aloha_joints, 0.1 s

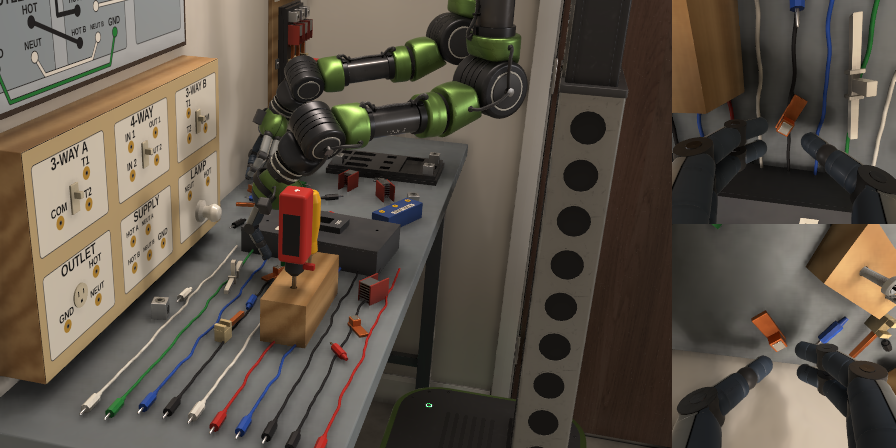R joints -30 11 73 -30 -59 -74, 561 47 892, 25 45 -86, -59 77 23, 21, tips 0 -19 146, 12 19 147, -12 19 146. L joints 43 -10 98 30 -64 125, 375 431 891, -3 0 -100, 100 -8 -3, 30, tips 0 24 145, 12 -23 147, -12 -23 146. Torso joints 799. Base. Camera -35 1703 1492, 22 -90 -38, -97 -25 4
[0.751, -0.170, 1.711, 0.531, -1.114, 2.182, 0.24, 0.000, 0.024, 0.145, 0.012, -0.023, 0.147, -0.012, -0.023, 0.146, -0.528, 0.183, 1.265, -0.516, -1.032, -1.287, 0.17, 0.000, -0.019, 0.146, 0.012, 0.019, 0.147, -0.012, 0.019, 0.146, 0.799, 0.000, 0.000, 0.000]

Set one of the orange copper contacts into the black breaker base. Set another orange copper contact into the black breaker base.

[0.749, -0.161, 1.655, 0.545, -1.079, 2.151, 0.18, 0.000, 0.021, 0.145, 0.012, -0.018, 0.147, -0.012, -0.019, 0.146, -0.529, 0.202, 1.193, -0.529, -0.984, -1.263, 0.16, 0.000, -0.019, 0.146, 0.012, 0.019, 0.147, -0.012, 0.018, 0.147, 0.799, 0.000, 0.000, 0.000]
